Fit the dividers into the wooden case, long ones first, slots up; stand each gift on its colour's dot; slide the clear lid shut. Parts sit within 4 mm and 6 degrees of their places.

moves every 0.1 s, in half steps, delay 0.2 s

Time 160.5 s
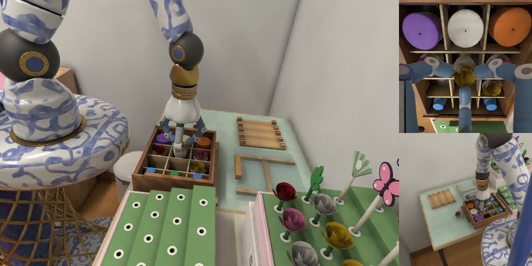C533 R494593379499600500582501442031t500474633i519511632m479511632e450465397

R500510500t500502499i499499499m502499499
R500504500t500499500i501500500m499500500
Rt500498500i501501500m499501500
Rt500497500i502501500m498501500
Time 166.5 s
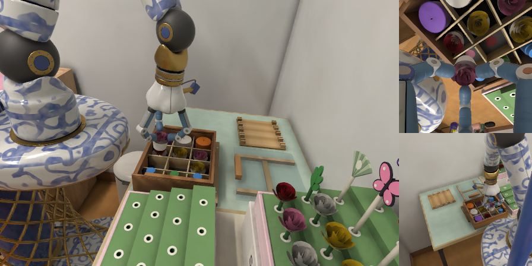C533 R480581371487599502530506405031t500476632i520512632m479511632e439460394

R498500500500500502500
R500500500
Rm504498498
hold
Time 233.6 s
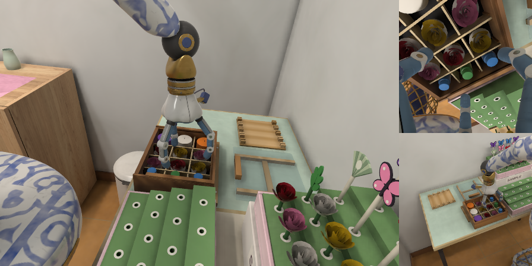C533 R495585365506599485541484410099t500442647i550529647m450528647e429476353

hold
hold
R500510498
R500520498
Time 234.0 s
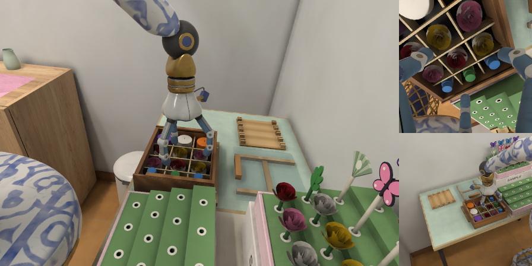C533 R495585367506599486541484410099t500442647i550529647m450528647e429477354

R502522498
R502516500e502510511
R500512500e500508510
R500510500e501506506
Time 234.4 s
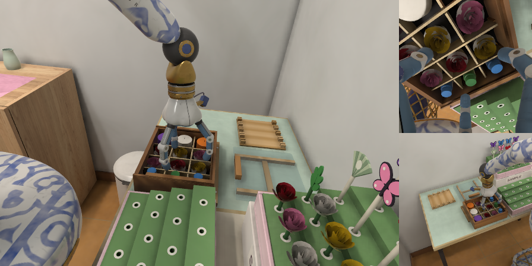C533 R495589366506599486541484410099t500442647i550529647m450528647e430478355

hold
R504502499
hold
R504500499
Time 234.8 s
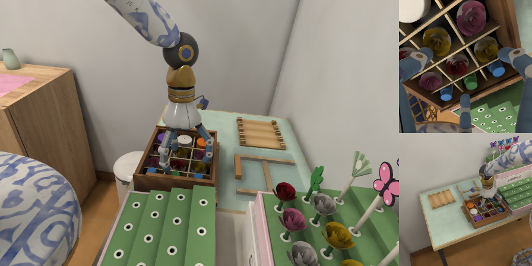C533 R495591367506599486541485410099t500442647i550529647m450528647e430479356

hold
R502500500
hold
hold
hold
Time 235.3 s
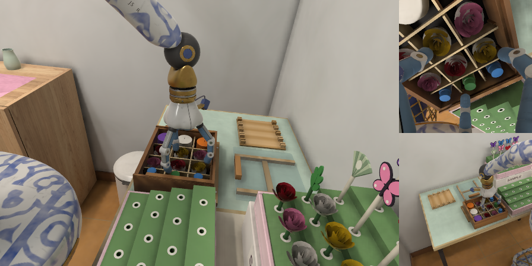C533 R496591366506599486541485410099t500442647i550529647m450528647e431479356

R500482498
R496468497
R480470485500494500500
R464484470500486500500
R450492456500482500500
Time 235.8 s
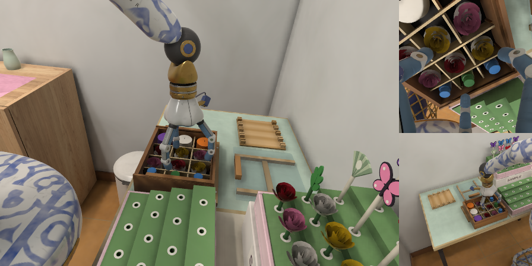C533 R496588366506599486541485410099t500442647i550529647m450528647e430478355

R443496452500480500500
R450498460500484500500
R466500472500490500500
R484500485500494502500
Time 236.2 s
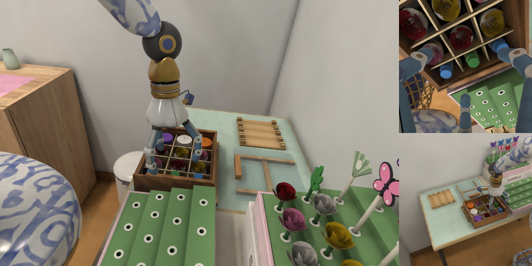C533 R488585359508599487550485414099t500442647i550529647m450528647e424470347

hold
hold
hold
R498510498
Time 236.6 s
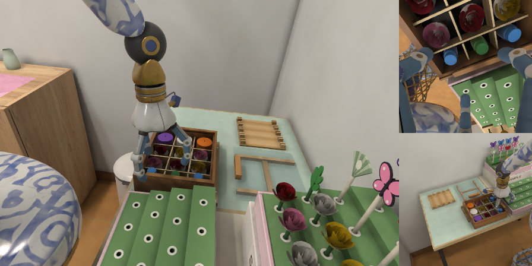C533 R482585354508599488556486418099t500442647i550529647m450528647e422467343

R498520498
R498522500
R498518500
R498514498
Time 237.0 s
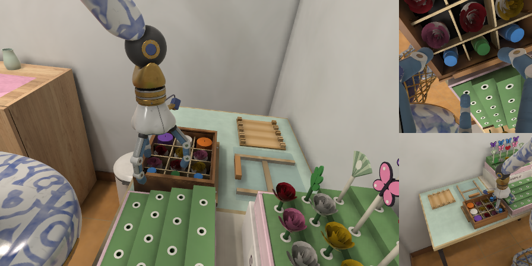C533 R481587354508599488556485418099t500442647i550529647m450528647e422468344

R500510500
R502506502
R504502503
R506500501
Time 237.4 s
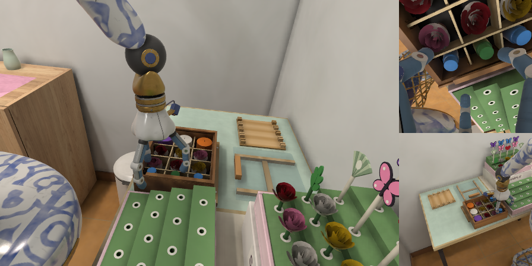C533 R481591354508599488556486418099t500443647i550529647m450528647e424469346

R506500501
hold
hold
hold
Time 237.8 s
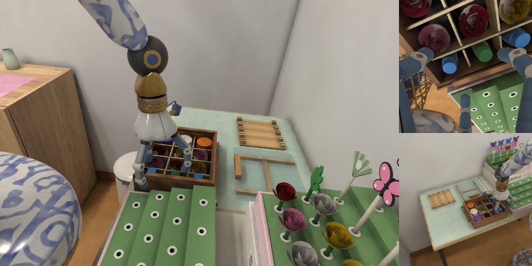C533 R482591355508599488556486418099t500442647i550529647m450528647e424469346

R500482500
R504466501
R523472510500504500500
R546486517498508500500
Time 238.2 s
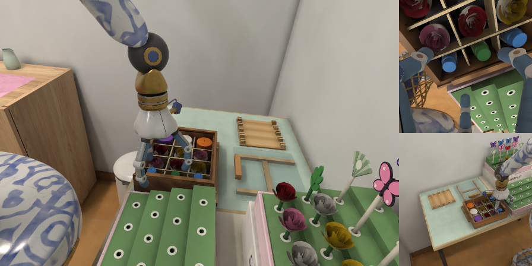C533 R482589355508599488556485418099t500442647i550529647m450528647e424469346

R569496527498514500500
R580498531500516500500
R584500534500516500500
R578500531500514500500
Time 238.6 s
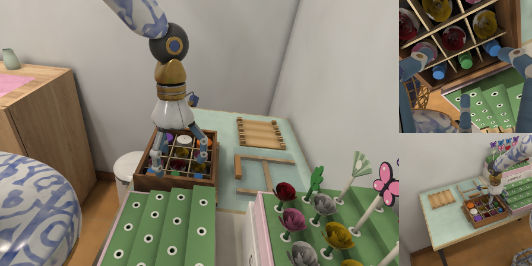C533 R493585359507599486550485415099t500442647i550529647m450528647e427471348

R561500524502510498500
R542500515502506498500e522526516
R521500507
hold
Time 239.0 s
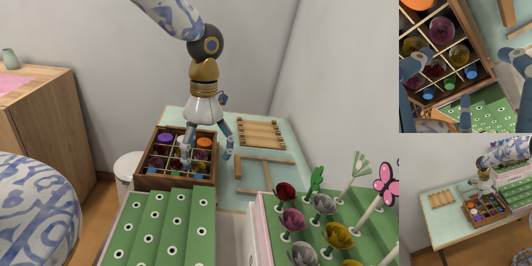C533 R507585364506599486542485411099t500442647i550529647m450528647e437480354

hold
hold
hold
R515496504502482502500t500507500i496498500m504498500
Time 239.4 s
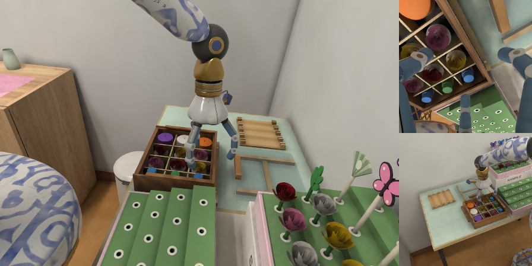C533 R509585365506599486541485410099t500442647i550529647m450528647e438482356

R531492507501462504500t500512500i491495500m509495500
R547494510503444507500t500512500i490494500m510495500
R553496512505434507500i490494500m510495500
R557498513505430507500t500507500i490494500m510494500
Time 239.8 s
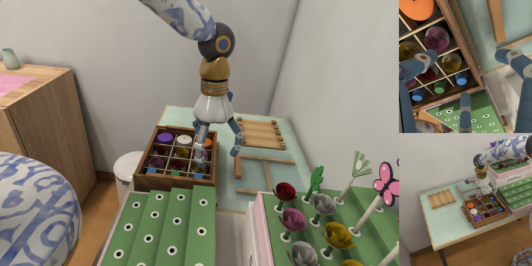C533 R514585366506599488557487419086t500451647i545526647m456525647e441483355

R556500515505430505500t500511500i490494500m510494500
R556504515505430505500t500512500i489494500m511494500
R553506512506434503500t500512500i489494500m510494500
R543512509506446503500t500506498i491495497m509495497
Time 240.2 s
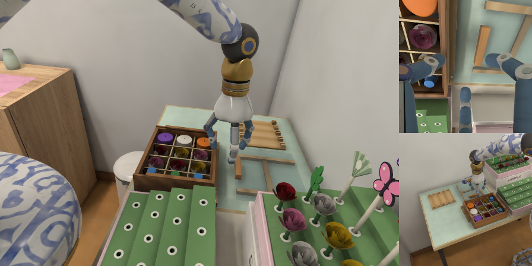C533 R526584370506600494590492457060t500462647i534519647m467519647e452485350

R529516507504462501500t500502500i498499500m502499500
R516512503502480498500t500503499i496498499m504497499
Rt500511497i488493496m512493496
Rt500500501i500500501m500499500
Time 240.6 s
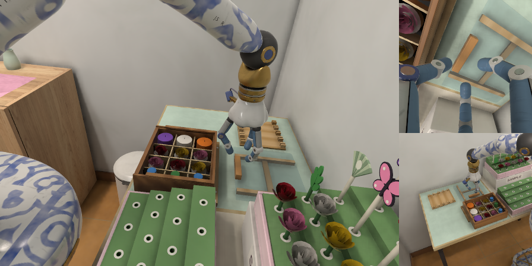C533 R534587372505600498599495491042t500470646i525514646m475514646e461490346

Rt500505499i494496498m506497498
Rt500496502i506503503m494504503
Ri504502501
R500502500m495503502
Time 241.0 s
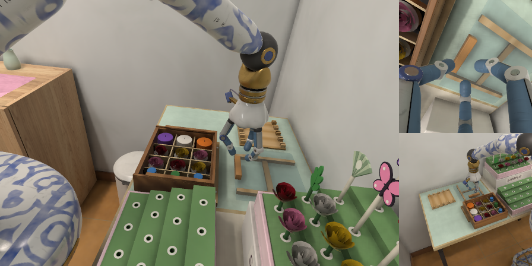C533 R534587372506600499599494492030t500475646i519511645m481511645e462491346

R500520500
R498538500502502502500
R498542500
R500538500
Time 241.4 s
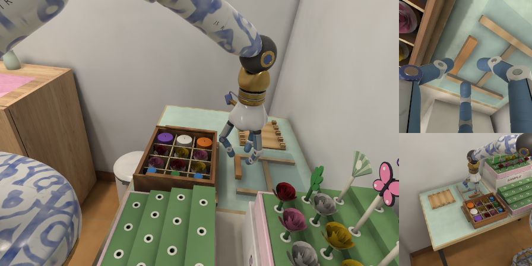C533 R534589372506600499599494492038t500473647i524513646m477514647e462491346

R500532500
R500526500
R498514500
hold
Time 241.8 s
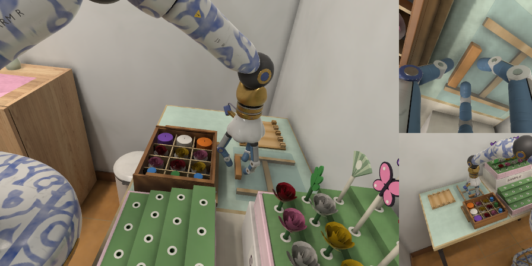C533 R534598372505600499599495491039t500473647i524514646m476514647e465495347

hold
Rt500503500i498499500m503498500
Rt500509500i493496500m508495500
Rt500512500i490494500m511494500
Rt500505500i490495500m505497500
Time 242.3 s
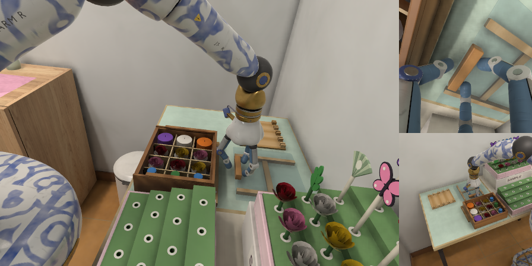C533 R534599372505600499599495491038t500473647i524514646m477514647e465496347

Rt500503500i498499500m505497499
Rt500509496i492494495m510493494
Rt500517492i484489489m519487488
Rt500519490i479487486m522486485
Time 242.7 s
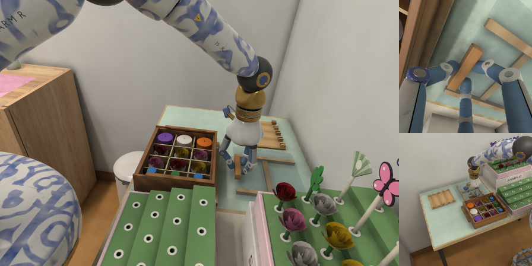C533 R534599372505600499599495491022t500480647i516510647m484510648e465496347

Ri483488488m518487487
Rt500519491i487488491m514487490
Rt500518491i490489492m512487491
R500494500i490489493m511487491
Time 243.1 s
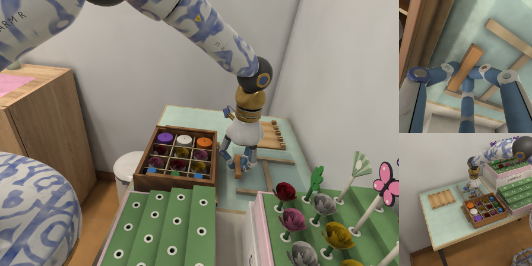C533 R534599372505600499599495491011t500482646i507509643m493509643e465496347

R500490500t500517491i491489493
R500484500m510487491
R500482500
R500484500
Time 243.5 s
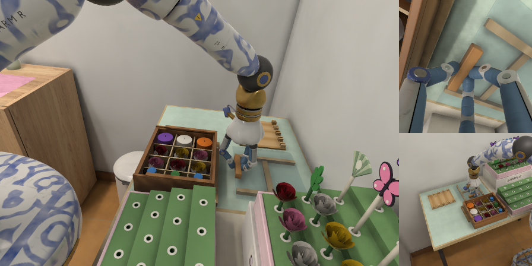C533 R534598372505600499599495491011t500482646i507509643m494509644e465496347

R500486500t500516492i492489493m509487492
hold
hold
hold
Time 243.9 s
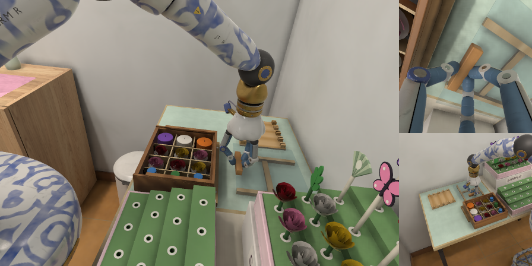C533 R534595372505600499599495491011t500482646i508509643m494509644e464494347

R490472500e483484503
R475446502
R442438505
R414446507
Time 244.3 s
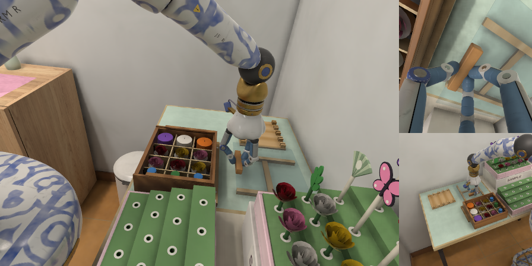C533 R533593372505600499599495491011t500482646i508509643m493509644e463493347

R393462509t500517492i493488494m509486492
R385478512
R383490512
R383494512500502500500
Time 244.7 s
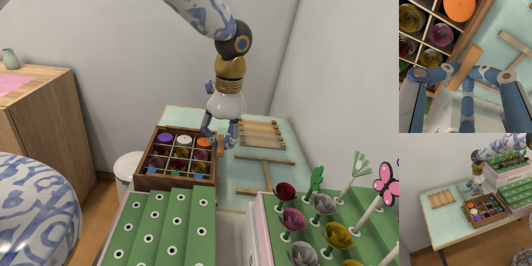C533 R520583373505600500599495491011t500482646i508509643m493509644e450479345

R381496511t500517492i493489494m507487493
R381498509500500502500
R383498510
R383498512502500502500t500516492i494489494m506487493e440474482
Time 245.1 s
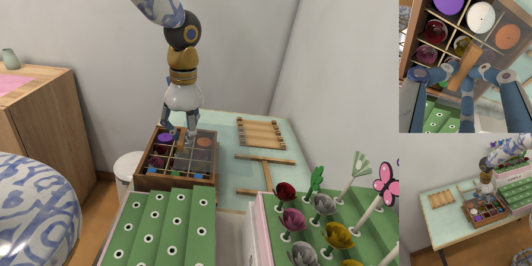C533 R492581376506600500599494490011t500482647i508508643m493508644e434469342

R383498512i495489495
R383498510m506487494
R383498510500502502500
R383500512
